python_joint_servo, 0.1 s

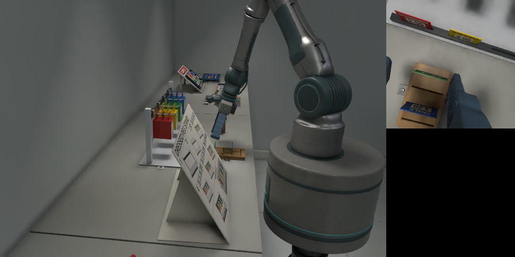R joints 43 33 127 56 17 73, 410 -279 90, 30 5 -95, 16 -99 0, 83. Torso joints 220. Base. Camera 127 1090 611, 25 -90 -34, -96 -27 1
arm.servo_j([0.759, 0.571, 2.216, 0.984, 0.288, 1.280])
arm.gripper.move(0.083)
torso.move(0.220)
base.move(0.000, 0.000, 0.000)

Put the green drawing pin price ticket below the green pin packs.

arm.servo_j([0.761, 0.610, 2.210, 1.078, 0.272, 1.180])
